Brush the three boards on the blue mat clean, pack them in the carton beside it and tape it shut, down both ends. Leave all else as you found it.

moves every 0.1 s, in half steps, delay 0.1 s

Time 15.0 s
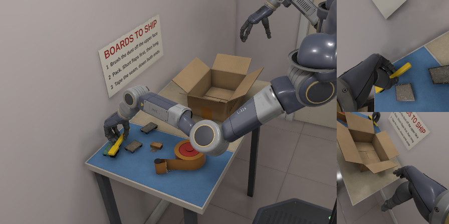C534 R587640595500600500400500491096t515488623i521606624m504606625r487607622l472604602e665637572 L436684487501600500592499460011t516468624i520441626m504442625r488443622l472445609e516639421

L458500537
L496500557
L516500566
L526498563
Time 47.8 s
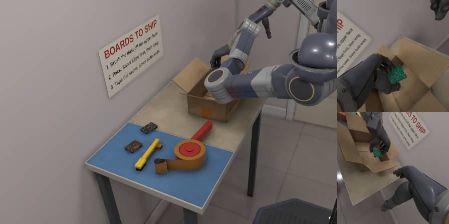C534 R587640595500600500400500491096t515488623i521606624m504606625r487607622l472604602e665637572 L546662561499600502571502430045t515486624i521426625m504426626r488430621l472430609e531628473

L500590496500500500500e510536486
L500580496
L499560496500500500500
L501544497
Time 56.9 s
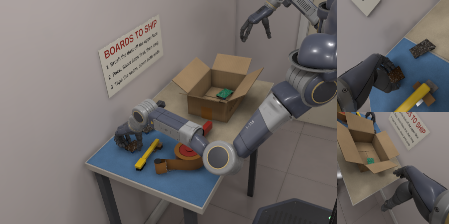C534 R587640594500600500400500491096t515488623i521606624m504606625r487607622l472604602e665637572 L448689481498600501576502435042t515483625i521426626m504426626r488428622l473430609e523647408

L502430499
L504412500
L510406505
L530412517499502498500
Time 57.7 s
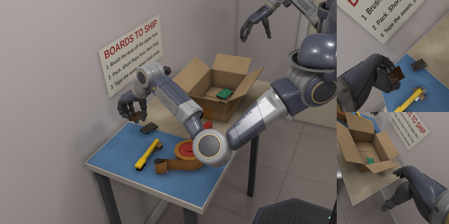C534 R587640594500600500400500491096t515488623i521606624m504606625r487607622l472604602e665637572 L458658488498600501575502434042t515483625i521426626m504426626r488428622l473430609e516637408

L582482555500502500500e495500527
L584484554e496500534
L584482554e493496539
L584482554499502498500e491494544
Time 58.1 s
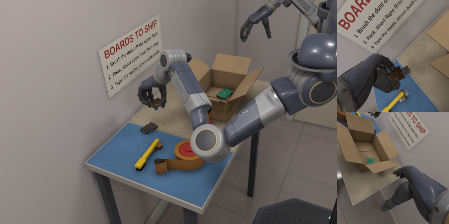C534 R587640595500600500400500491096t515488623i521606624m504606625r487607622l472604602e665637572 L476654500498600501574502433042t515483625i521426626m504426626r488428622l473430609e516637414

L582482555e493492550
L582484555500502500500e494490553
L582482555e495486560
L584482554500502500500e496484563
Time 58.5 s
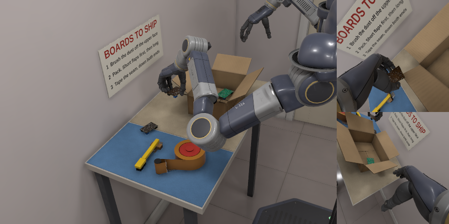C534 R587640595500600500400500491096t515488623i521606624m504606625r487607622l472604602e665637572 L494650513498600501574502432042t515483625i521426626m504426626r488428622l473430609e514635424

L584482554500504500500e501484566
L582484555e505482571
L582486555e510482573
L581490557e515482575
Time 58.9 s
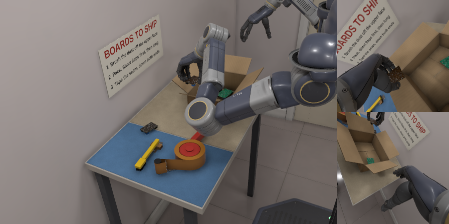C534 R587640595500600500400500491096t515488623i521606624m504606625r487607622l472604602e665637572 L513647526498600501572502431042t515483625i521426626m504426626r488428622l473430609e514632439

L577494559502502499500e522484575
L576500559e527486573
L569504558e530484568
L550504543e526488552
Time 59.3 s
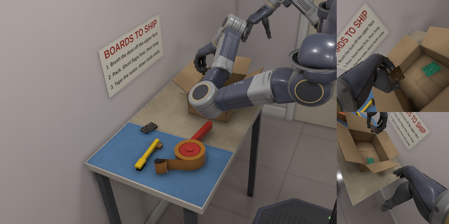C534 R587640595500600500400500491096t515488623i521606624m504606625r487607622l472604602e665637572 L530646539498600501572502430042t515483625i521426626m504426626r488428622l473430609e518628455

L531502527
L515502511
hold
hold
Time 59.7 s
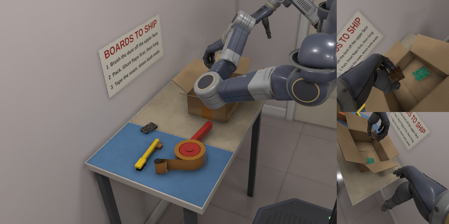C534 R587640595500600500400500491096t515488623i521606624m504606625r487607622l472604602e665637572 L538647547498600501572502430042t515483625i521426626m504426626r488428622l473430609e522626463

hold
L501512497
L500532496
L500558496
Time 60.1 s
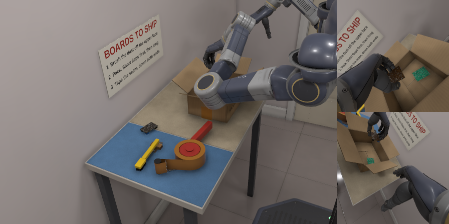C534 R587640595500600500400500491096t515488623i521606624m504606625r487607622l472604602e665637572 L538648547499600501572502430042t515483625i521426626m504426626r488428622l473430609e523627463

L500580496
L500592494500500500500e510544475
L502594493e510540475
L502590495e511538479
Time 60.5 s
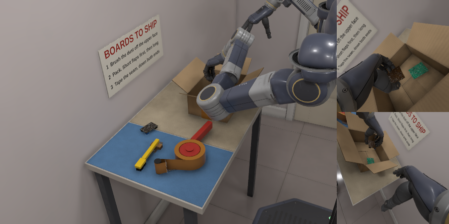C534 R587640595500600500400500491096t515488623i521606624m504606625r487607622l472604602e665637572 L538664547499600501572502430042t515483625i521426626m504426626r488428622l473430609e524636459

L500580496
L500560496
L501542497
L501532497500500500500
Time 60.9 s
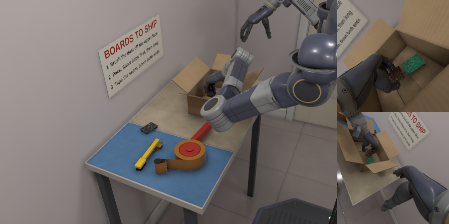C534 R587640595500600500400500491096t515488623i521606624m504606625r487607622l472604602e665637572 L538682546499600501571502430042t515483625i521426626m504426626r488428622l473430609e527643454

L501526497
L501514497
hold
hold
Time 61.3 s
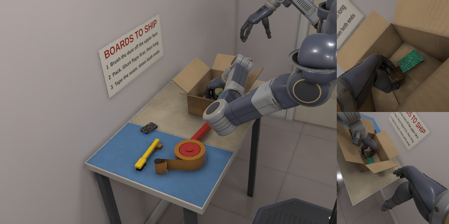C534 R587640595500600500400500491096t515488623i521606624m504606625r487607622l472604602e665637572 L538688546499600501571502430042t515483625i521426626m504426626r488428622l473430609e528646453

hold
hold
hold
L499496498
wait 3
Lt499499500i500501500
Lt500501500i500501500
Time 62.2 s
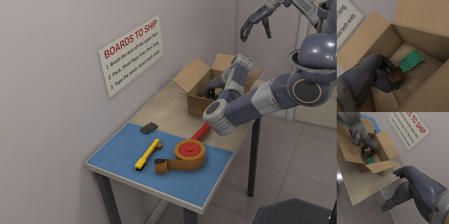C534 R587640595500600500400500491096t515488623i521606624m504606625r487607622l472604602e665637572 L538688546499600501571502430042t515483625i521426626m504426626r488428622l473430609e528646453

Lt500502500i500498500m500498500r500498500l500498500
Lt500503500i500497500m500497500r500497500l500497500
Lt500504500i500495500m500495500r500495500l500495500
Lt500505500i500492500m500492500r500491500l500487500
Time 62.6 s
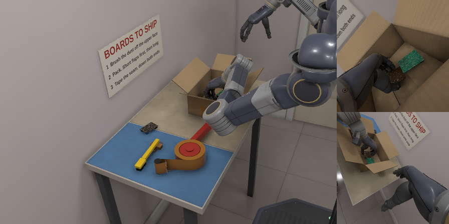C534 R587640595500600500400500491096t515488623i521606624m504606625r487607622l472604602e665637572 L538688546499600501571502430046t515486625i521424626m504424626r488426622l473428609e528646453

Lt500503500i500494500r500492500
hold
Lm500499500
hold
hold
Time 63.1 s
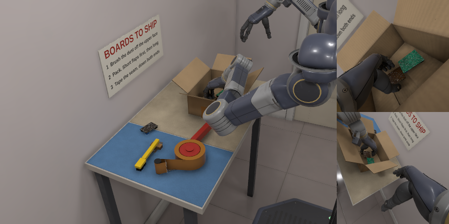C534 R587640595500600500400500491096t515488623i521606624m504606625r487607622l472604602e665637572 L538688546499600501571502430057t515489625i521418626m504417626r488417622l473415609e528646453

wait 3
L501490497
L501476497
L501450497e489476511
L501422497e483464517
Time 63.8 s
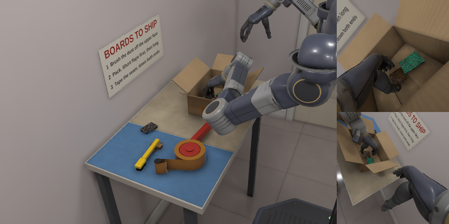C534 R587640595500600500400500491096t515488623i521606624m504606625r487607622l472604602e665637572 L538684546499600501572501430057t515489625i521418626m504417626r488417622l473415609e528645454

L499406498e483458523
L502400499e486456526
L499396496e486452526
L493396494e485450523
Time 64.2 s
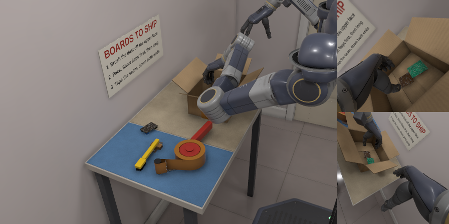C534 R587640595500600500400500491096t515488623i521606624m504606625r487607622l472604602e665637572 L538663546499600501571502430057t515489625i521418626m504417626r488417622l473415609e524636458

L473412485
L446438471
L423466459
L412490452
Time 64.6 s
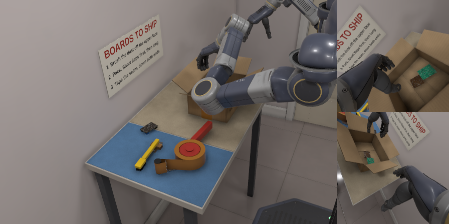C534 R587640595500600500400500491096t515488623i521606624m504606625r487607622l472604602e665637572 L529647542499600501571502430057t515489625i521418626m504417626r488417622l473415609e520628458

L410504453500502500500e475508434
L410508453e478504436
L410506453
L410506453
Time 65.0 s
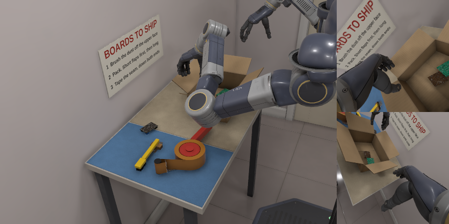C534 R587640595500600500400500491096t515488623i521606624m504606625r487607622l472604602e665637572 L509648532499600501571501429057t515489625i521418626m504417626r488417622l473415609e514630444

L408506453
L409508451
L409508451e494498455
L410506453
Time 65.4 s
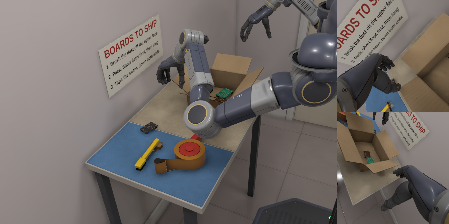C534 R587640595500600500400500491096t515488623i521606624m504606625r487607622l472604602e665637572 L489649522499600501571501429057t515489625i521418626m504417626r488417622l473415609e513632432

L410510453
L412516454
L423534459
L438560466
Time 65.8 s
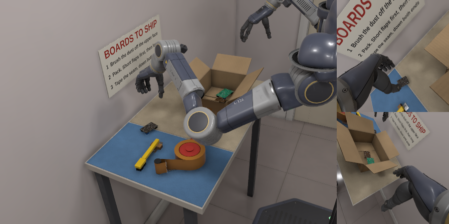C534 R587640595500600500400500491096t515488623i521606624m504606625r487607622l472604602e665637572 L469653512499600501571501429057t515489625i521418626m504417626r488417622l473415609e512631425

L459580477e513528484
L482590487e517534489
L496580495e518534496
L501558497
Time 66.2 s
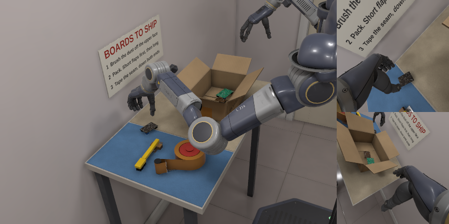C534 R587640594500600500400500491096t515488623i521606624m504606625r487607622l472604602e665637572 L461671508499600501571501429057t515489625i521418626m504417626r488417622l473415609e515637421

L501530497
L501510497
hold
hold
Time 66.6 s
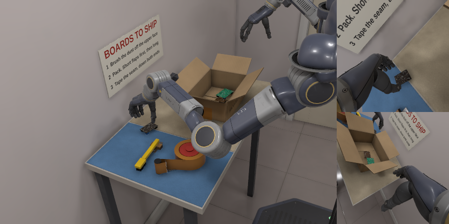C534 R587640595500600500400500491096t515488623i521606624m504606625r487607622l472604602e665637572 L461677508499600501571502429057t515489625i521418626m504417626r488417622l473415609e517641421

L502512499t500499500m500501500r500501500l500501500
L503526501500502500500t501495500i500502500m500502500
L504540500t500500499i500500499m500501500
L504546500t500495499i500503499m500502499
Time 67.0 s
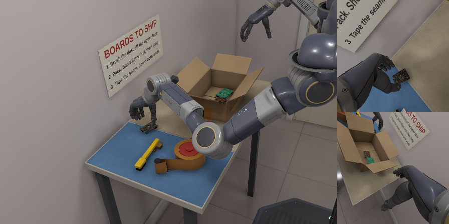C534 R587640595500600500400500491096t515488623i521606624m504606625r487607622l472604602e665637572 L461681508499600501570501429054t515487625i521418626m504419626r488418622l473416609e518642421

L504540499t500501500i500500499m500500499
L501528497i500500501
L502520499m500499500
L502516499
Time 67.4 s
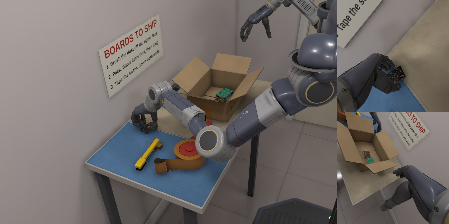C534 R587640595500600500400500491096t515488623i521606624m504606625r487607622l472604602e665637572 L462689508499600501570501429053t515487624i521419625m504419625r488418622l473416609e520646422

L499510498
hold
hold
hold
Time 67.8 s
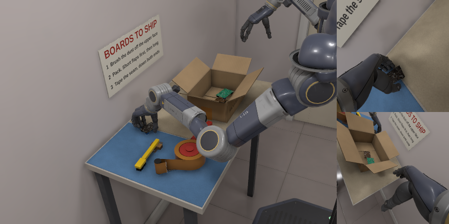C534 R587640595500600500400500491096t515488623i521606624m504606625r487607622l472604602e665637572 L462690509499600501570501429054t515488624i521419626m504419625r488418622l473416609e521646422

L501502497t500495500i500505500m500505501r500505500l500504500
L501498497
Lm500505500r500505500l500504500
L500498496t500495500i500506500m500506500r500505500l500504500
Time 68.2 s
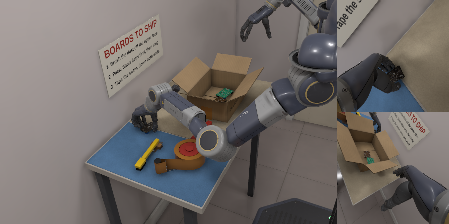C534 R587640595500600500400500491096t515488623i521606624m504606625r487607622l472604602e665637572 L462690509499600501570501429047t515485625i521423626m504423626r488422622l473420609e521646422

Li500507500m500506500r500505500l500504500
Lt500496500i500507500m500505500r500505500l500504500
Lt500499500i500507500m500506500r500505500l500504500
Lt500498499i500503499m500501499r500508500l500508500
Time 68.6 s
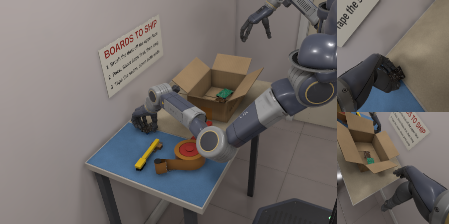C534 R587640595500600500400500491096t515488623i521606624m504606625r487607622l472604602e665637572 L462690508499600501570501429039t515483625i521429626m504428626r488428622l473425609e521646422

Lt500497499i500503499l500508500
hold
Lr500501500
hold
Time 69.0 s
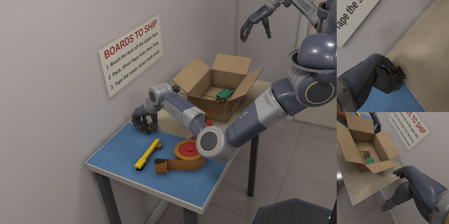C534 R587640595500600500400500491096t515488623i521606624m504606625r487607622l472604602e665637572 L462690508499600501570502429040t516484624i521430626m504429625r488433622l473433609e521646422

L502496499
L502488499
L501474497
L499454498e486478497
L499434498e480468497
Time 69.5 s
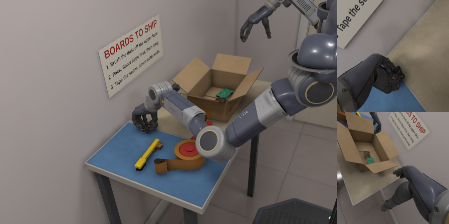C534 R587640595500600500400500491096t515488623i521606624m504606625r487607622l472604602e665637572 L462687509499600501570502429039t515484624i521430626m504429625r488433622l473433609e520646422

L504416499t500496500m500501500r500502499
L510406498
L529408504
L550418509
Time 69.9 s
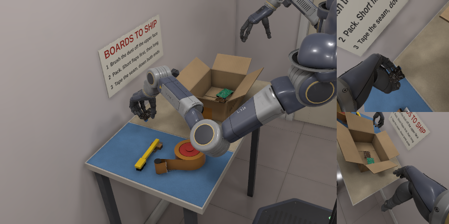C534 R587640595500600500400500491096t515488623i521606624m504606625r487607622l472604602e665637572 L463670509498600501570502429039t515484624i521430626m504429625r488434621l473433609e516639421

L571436512e491484504
L584454513e495490504
L591464515e497496510
L594470516e500500517
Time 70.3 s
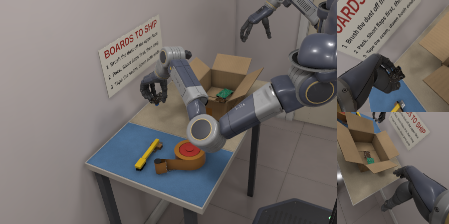C534 R587640595500600500400500491096t515488623i521606624m504606625r487607622l472604602e665637572 L477656512498600501570502429039t515484624i521430626m504429625r488434621l473433609e514635422

L596474515e500498523
L596474515499498498500e498494529
L594474518
L593474521
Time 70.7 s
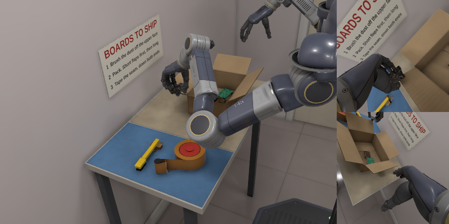C534 R587640595500600500400500491096t515488623i521606624m504606625r487607622l472604602e665637572 L498650516498600501571502429039t515484624i521430626m504429625r488434621l473433609e514635426

L592480530
L589488539
L581496546e510486567
L572502550e514488565
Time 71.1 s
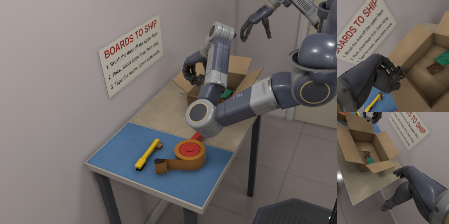C534 R587640595500600500400500491096t515488623i521606624m504606625r487607622l472604602e665637572 L518646523499600501571502430039t515484624i521430626m504429625r488434621l473433609e514633439

L551504539e513490551
L533504524
L514502510
L504500500502500499500
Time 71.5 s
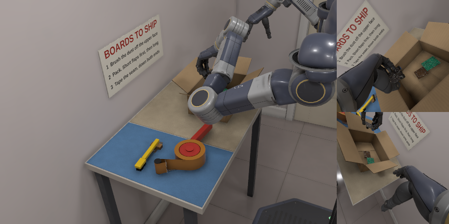C534 R587640595500600500400500491096t515488623i521606624m504606625r487607622l472604602e665637572 L530646532499600500571501430039t515484624i521430626m504429625r488434621l473433609e517631450

hold
hold
L501512497
L501532497
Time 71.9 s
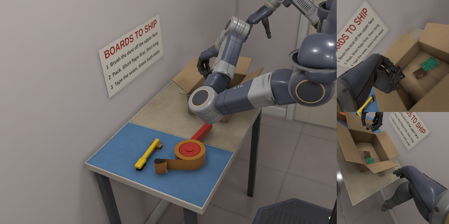C534 R587640595500600500400500491096t515488623i521606624m504606625r487607622l472604602e665637572 L530647532499600501571501430039t515484624i521430626m504429625r488434621l473433609e517631450

L499558498
L499580498e512540474
L500594496e515542471
L500596496e518544470
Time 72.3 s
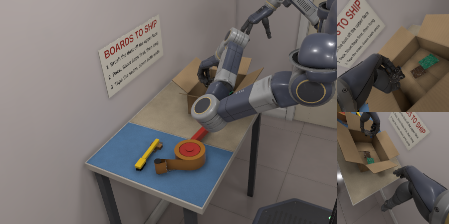C534 R587640595500600500400500491096t515488623i521606624m504606625r487607622l472604602e665637572 L530659533499600501571501430039t515484624i521430626m504429625r488434621l473433609e519638446

L501590497e521540475
L501580497501500502500e519534478
L501562497e515526484
L501544497e511518489
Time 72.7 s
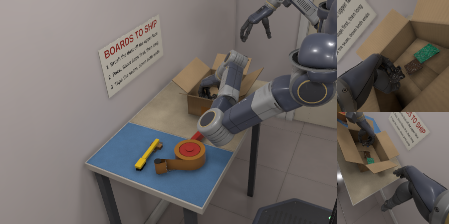C534 R587640595500600500400500491096t515488623i521606624m504606625r487607622l472604602e665637572 L530679532499600501571502430039t515484624i521430626m504429625r488434621l473433609e523646440

L499532498e508512493
L501524497
L500514496
hold
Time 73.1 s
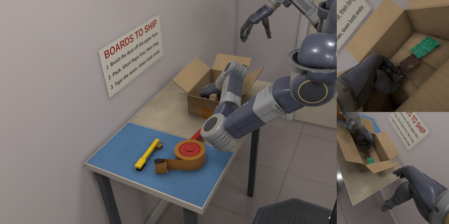C534 R587640595500600500400500491096t515488623i521606624m504606625r487607622l472604602e665637572 L530687532498600501571502430039t515484624i521430626m504429625r488434621l473433609e525649438

Lt501496500r500499501
hold
Lt501497500i500501500
Lt500499500r500499500
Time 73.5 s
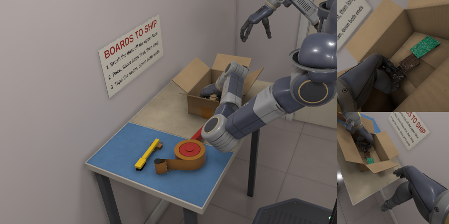C534 R587640595500600500400500491096t515488623i521606624m504606625r487607622l472604602e665637572 L530687533498600501571503430039t516484625i521430626m504429625r488435621l473433609e526650438

Lt499501500i500499500m500499500l500499500
Lt499502500i500498500m500498500r500498500l500497500
Lt499504500i500496500m500496500r500496500l500496500
Lt500505500i500495500m500495500r500495500l500495500
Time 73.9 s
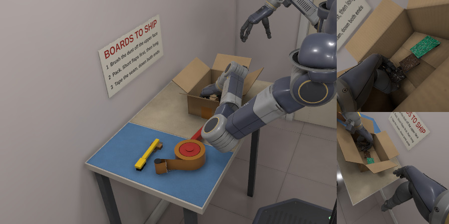C534 R587640595500600500400500491096t515488623i521606624m504606625r487607622l472604602e665637572 L530687532498600501571502430042t515485625i521428626m504428625r488434620l473432609e526650438

Lt500511499i500486499m500487500r500484501l500482500
Lt500517499i500479499m500481500r500472501l499478499
Lt500521499i500474499m500478501r500470501l499476495
Lt500517499m500479500r500474499l501484494
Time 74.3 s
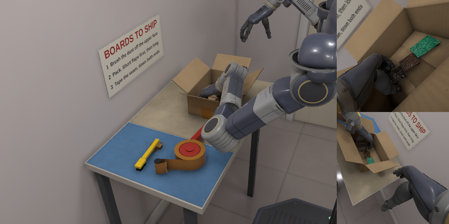C534 R587640595500600500400500491096t515488623i521606624m504606625r487607622l472604602e665637572 L530688532498600501571502430065t515495624i521415626m504416625r488418622l472415610e526650438

Lm500485500r500487499l500488494
Li500496499r500494500l500493496
Ll500497498
Ll501500500
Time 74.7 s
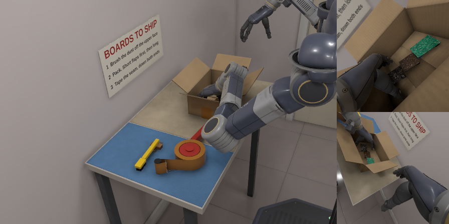C534 R587640595500600500400500491096t515488623i521606624m504606625r487607622l472604602e665637572 L530688532498600501571502430096t515512623i521396625m504394626r488393621l472397603e526650438

Ll500501501
Ll500501501
Ll500499500
Ll500498499
L501496497
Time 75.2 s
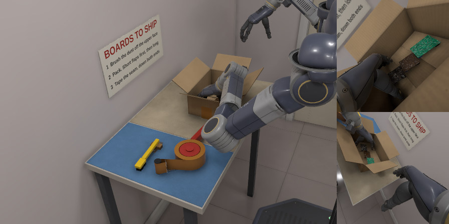C534 R587640595500600500400500491096t515488623i521606624m504606625r487607622l472604602e665637572 L530688532498600501571502430096t515512623i521394624m504394626r488393622l472396603e526650438

L499484498
L500466500
L502440499
L501418497e479466523
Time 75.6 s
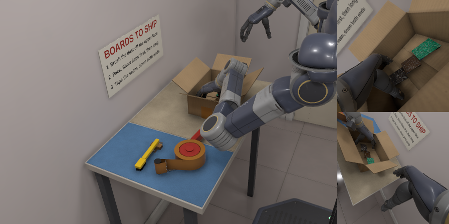C534 R587640595500600500400500491096t515488623i521606624m504606625r487607622l472604602e665637572 L530683532498600501571502430096t515512623i521394624m504394626r488393622l472395602e525649439

L501404497e474456527
L501400497e477454530
L500400494e480452527
L495404487502502499500e480456516
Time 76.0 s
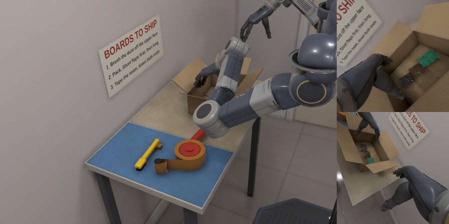C534 R587640595500600500400500491096t515488623i521606624m504606625r487607622l472604602e665637572 L530662532498600501571502430096t515512623i521394624m504394626r488393622l472395602e520640444

L487420460504512499500
L477444432506520498500
L468474414507526497500
R499498496 L465498406509530496500
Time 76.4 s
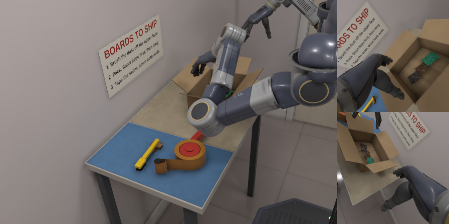C534 R587640595500600500400500491096t515488623i521606624m504606625r487607622l472604602e665637572 L526647522500600505563504423096t515512623i521394624m504394626r488393622l472395602e516635439

R496506500498496501500 L466508404509530495500e523544372
R492514501495492504500 L466510404507528495500e535540378
R482528503490484508500 L464510404507530497500e548540390
R472540506486478509500 L465510406509530496500e559540405
